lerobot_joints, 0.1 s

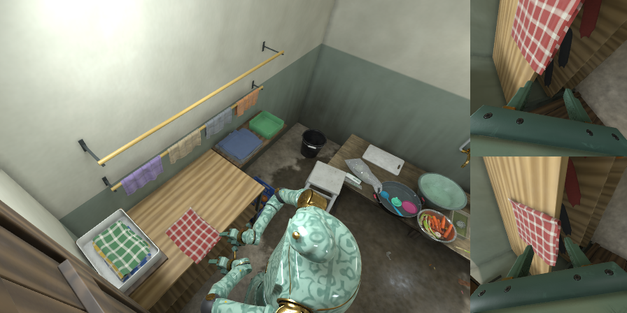R joints 29 35 -78 113 12 -91 19, 405 -129 876, 73 -1 -68, -68 -2 -73, 61. L joints 68 7 -127 99 40 -99 69, 407 24 857, 73 -1 -68, -68 -4 -73, 62. Torso joints 429. Base. Camera 219 410 2275, 18 -62 -76, -94 -33 4
{"right_j1.pos": 28.8, "right_j2.pos": 35.0, "right_j3.pos": -77.7, "right_j4.pos": 113.4, "right_j5.pos": 11.9, "right_j6.pos": -91.0, "right_j7.pos": 19.0, "right_grip.pos": 56, "left_j1.pos": 68.5, "left_j2.pos": 7.4, "left_j3.pos": -127.0, "left_j4.pos": 99.4, "left_j5.pos": 39.9, "left_j6.pos": -98.6, "left_j7.pos": 68.6, "left_grip.pos": 56, "t1.pos": 428.9, "forward.pos": 0.0, "left.pos": 0.0, "turn_left.pos": 0.0}

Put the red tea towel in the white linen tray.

{"right_j1.pos": 24.0, "right_j2.pos": 30.3, "right_j3.pos": -78.9, "right_j4.pos": 107.5, "right_j5.pos": -1.3, "right_j6.pos": -93.9, "right_j7.pos": 28.6, "right_grip.pos": 60, "left_j1.pos": 65.4, "left_j2.pos": 9.0, "left_j3.pos": -129.5, "left_j4.pos": 95.9, "left_j5.pos": 25.8, "left_j6.pos": -95.6, "left_j7.pos": 66.9, "left_grip.pos": 60, "t1.pos": 429.8, "forward.pos": 0.0, "left.pos": 0.0, "turn_left.pos": 0.0}
